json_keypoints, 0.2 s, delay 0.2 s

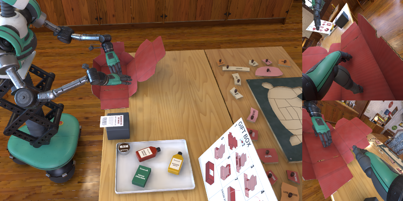R 577 -275 928, 0 22 -98, 77 62 14, 28, tips 55 104 74, 26 141 100, 4 153 102, -18 144 98, -39 121 88. L 556 21 815, 15 2 -99, -23 97 -2, 96, tips 15 11 122, 21 -106 124, 4 -106 126, -13 -107 122, -28 -105 102. Base. Camera 715 -1466 1892, 4 75 -66, 100 -6 -1
{"right": {"points": [577.4, -301.0, 1045.0, 558.8, -289.6, 924.6, 596.2, -259.7, 931.3], "thumb": [55.1, 103.6, 74.1], "index": [26.4, 140.7, 100.5], "middle": [4.0, 153.1, 102.2], "ring": [-17.6, 144.3, 97.6], "little": [-39.3, 120.8, 88.1]}, "left": {"points": [538.7, 19.2, 933.7, 543.0, 77.5, 814.0, 569.6, -35.4, 816.1], "thumb": [15.4, 10.7, 122.3], "index": [20.8, -106.2, 123.9], "middle": [4.1, -106.4, 125.6], "ring": [-12.8, -106.8, 121.6], "little": [-28.1, -104.7, 102.0]}, "base": [0.0, 0.0, 0.000]}

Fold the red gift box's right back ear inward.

{"right": {"points": [598.5, -312.8, 993.9, 581.7, -320.1, 872.8, 618.4, -288.6, 875.5], "index": [26.8, 142.9, 96.6], "middle": [4.1, 153.3, 102.0], "ring": [-17.6, 143.7, 98.1], "little": [-39.6, 122.2, 85.5]}, "left": {"points": [539.0, 19.4, 925.5, 542.8, 77.3, 805.5, 569.2, -35.6, 807.9], "thumb": [15.8, 7.5, 123.0], "index": [20.8, -106.0, 123.9], "middle": [4.9, -106.3, 125.2], "ring": [-12.9, -106.7, 121.6], "little": [-28.8, -105.3, 101.9]}}
